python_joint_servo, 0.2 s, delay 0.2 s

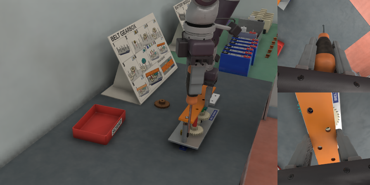R joints -37 38 31 87 0 24 -52, 381 56 976, 1 0 -100, -100 0 -1, 48. L joints 33 -6 34 105 0 48 -1, 322 356 1181, 0 -1 -100, -53 85 0, 30. Torso joints 858. Base. Camera 127 1055 1541, 38 -79 -47, -90 -45 2
right.servo_j([-0.652, 0.659, 0.537, 1.524, -0.003, 0.414, -0.911])
right.gripper.move(0.048)
left.servo_j([0.567, -0.113, 0.600, 1.826, 0.003, 0.832, -0.012])
left.gripper.move(0.030)
torso.move(0.858)
base.move(0.000, 0.000, 0.000)

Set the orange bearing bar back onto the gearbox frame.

right.servo_j([-0.650, 0.680, 0.542, 1.511, -0.004, 0.400, -0.913])
right.gripper.move(0.037)
left.gripper.move(0.021)
